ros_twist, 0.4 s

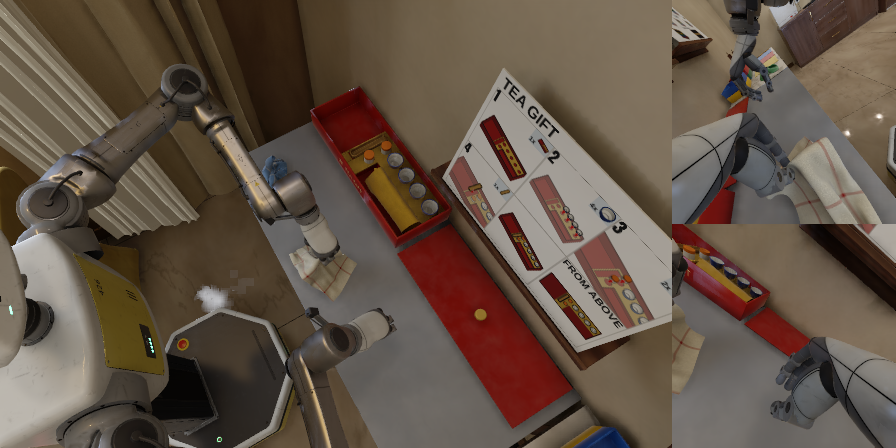R 545 -206 113, 0 0 -100, 100 1 0, 24, tips 15 31 134, 25 71 135, 6 71 135, -12 71 132. L 534 26 88, 0 0 -100, -13 99 0, 0, tips 17 -43 133, 18 -59 134, 7 -49 68, -11 -47 60. Base. Camera 448 -347 1169, 14 37 -92, 88 -48 -6

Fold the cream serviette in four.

right_twist: {linear: {x: 0.000, y: 0.000, z: 0.000}, angular: {x: 0.00, y: 0.00, z: 0.00}}
right_gripper: {position: 0.025}
right_thumb: {thumb_x: 0.000, thumb_y: 0.000, thumb_z: 0.000}
right_index: {index_x: 0.000, index_y: 0.000, index_z: 0.000}
right_middle: {middle_x: 0.000, middle_y: 0.000, middle_z: 0.000}
right_ring: {ring_x: 0.000, ring_y: 0.000, ring_z: 0.000}
left_twist: {linear: {x: 0.001, y: 0.002, z: 0.075}, angular: {x: 0.00, y: 0.00, z: -0.04}}
left_gripper: {position: 0.000}
left_thumb: {thumb_x: 0.000, thumb_y: 0.000, thumb_z: 0.000}
left_index: {index_x: 0.000, index_y: 0.000, index_z: 0.000}
left_middle: {middle_x: 0.000, middle_y: 0.000, middle_z: 0.000}
left_ring: {ring_x: 0.000, ring_y: 0.000, ring_z: 0.000}
cmd_vel: {linear: {x: 0.000, y: 0.000}, angular: {z: 0.000}}
